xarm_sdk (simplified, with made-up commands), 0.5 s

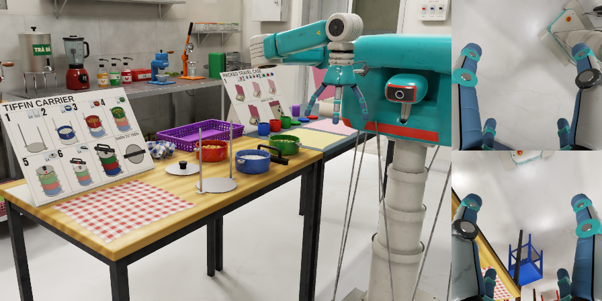R 404 -60 253, 0 -1 -100, 88 47 0, 126, tips 0 -73 123, 72 0 123, 0 72 123, -72 0 123. L 334 289 325, 0 -1 -100, 1 -100 1, 126, tips 0 73 123, 73 0 123, 0 -73 123, -73 0 123. Base. Camera 1360 455 469, -69 -66 -29, -69 72 0
right.set_servo_cartesian([403.7, -60.2, 253.5, -179.9, 0.6, 118.2])
right.set_gripper_position(850)
right.move_thumb(0.0, -72.6, 123.2)
right.move_index(72.4, 0.0, 123.3)
right.move_middle(0.0, 72.4, 123.3)
right.move_ring(-72.4, 0.0, 123.3)
left.set_servo_cartesian([334.1, 289.2, 324.7, 179.5, -0.2, 0.3])
left.set_gripper_position(850)
left.move_thumb(0.0, 72.7, 123.1)
left.move_index(72.8, 0.0, 123.1)
left.move_middle(0.0, -72.8, 123.1)
left.move_ring(-72.8, 0.0, 123.1)
base.move(0.0, 0.0, 0.0)

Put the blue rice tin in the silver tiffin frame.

right.set_servo_cartesian([404.4, -60.4, 253.6, -179.8, 0.6, 118.2])
left.set_servo_cartesian([335.4, 289.4, 324.6, 179.5, -0.1, 0.3])
base.move(128.4, 0.0, 0.1)
